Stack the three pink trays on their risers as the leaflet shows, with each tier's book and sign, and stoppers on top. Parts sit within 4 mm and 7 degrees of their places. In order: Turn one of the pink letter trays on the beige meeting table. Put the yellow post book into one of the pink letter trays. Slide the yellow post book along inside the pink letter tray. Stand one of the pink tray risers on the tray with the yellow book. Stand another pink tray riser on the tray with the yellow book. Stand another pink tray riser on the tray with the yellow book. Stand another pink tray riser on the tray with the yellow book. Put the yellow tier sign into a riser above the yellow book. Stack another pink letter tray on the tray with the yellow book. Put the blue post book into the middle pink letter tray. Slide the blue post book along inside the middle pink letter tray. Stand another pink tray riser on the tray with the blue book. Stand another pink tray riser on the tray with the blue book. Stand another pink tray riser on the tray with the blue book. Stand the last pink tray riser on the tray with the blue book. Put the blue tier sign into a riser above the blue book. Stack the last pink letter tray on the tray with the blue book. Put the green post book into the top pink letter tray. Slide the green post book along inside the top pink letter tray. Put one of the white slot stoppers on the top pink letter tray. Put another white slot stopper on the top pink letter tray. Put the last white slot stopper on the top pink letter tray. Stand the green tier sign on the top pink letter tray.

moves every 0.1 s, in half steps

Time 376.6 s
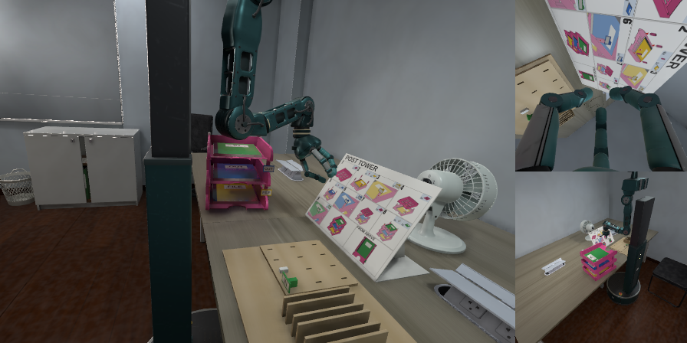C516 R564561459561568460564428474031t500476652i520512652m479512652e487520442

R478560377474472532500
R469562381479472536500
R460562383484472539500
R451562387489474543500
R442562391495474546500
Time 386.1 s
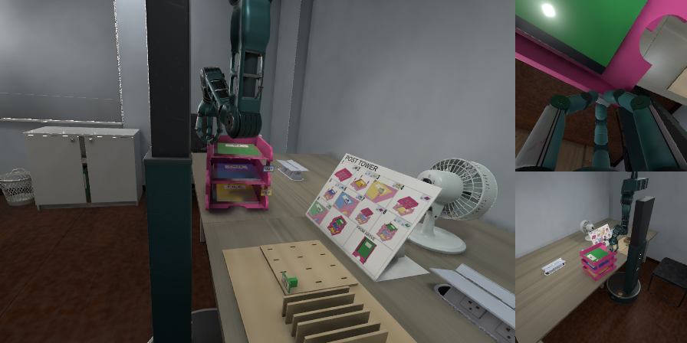C516 R456546512497600500516501401011t500486652i512507652m488507652e492520446

Rt500499500
hold
hold
Rt500499500i490495494m509495494
Rt500488500i507504499m493504499
Rt500489498
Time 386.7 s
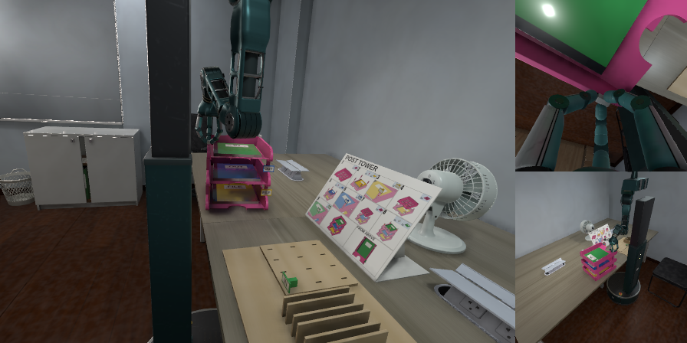C516 R456546512497600500516501401015t500482652i512507651m487507651e492520446

Rt500490498i507504499m493504499
Rt500494499i508505500m492505500
Rt500500501i504502501m496502501
Rt500503502i501501502m499501502
Rt500505501
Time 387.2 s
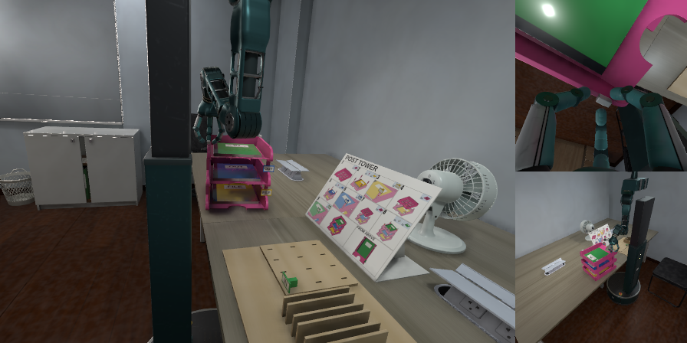C516 R456546512497600500516501401034t500473652i522512651m478512651e492520446

hold
Rt500503500
Rt500501500
hold
Rt500499500
R500498500498500501500t500501500i499499500m501499500
R500478500t500503499i496498499m503498499
R503460500500506503500t500508497i490494496m510494496
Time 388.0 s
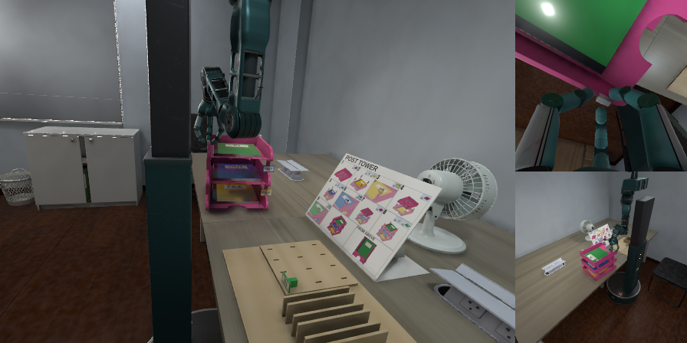C516 R456544512497600500516500401028t500478652i519511652m480511652e492520447

R518456504495528516500t500513494i484491492m515491492
R536468505488552531500t500497501i503502501m498501501
R552480509485572544500m493504504
R559490509484582549500i510506505
R561496512485588554500
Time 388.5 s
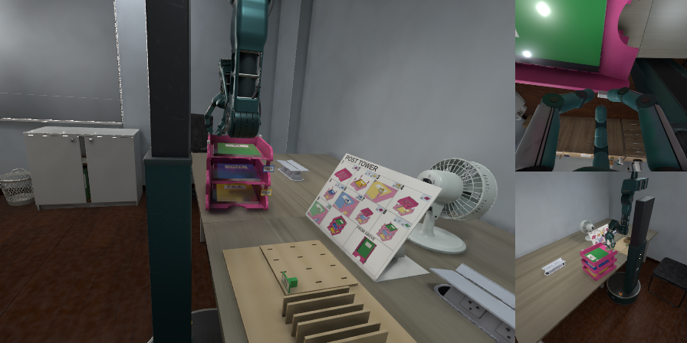C516 R465537513468595499471489405025t500478652i518510652m482510652e492520446

R562498513487590552500
R566498515488592551500
R572498516490592550500
R581498515490592550500
R590496513491592549500
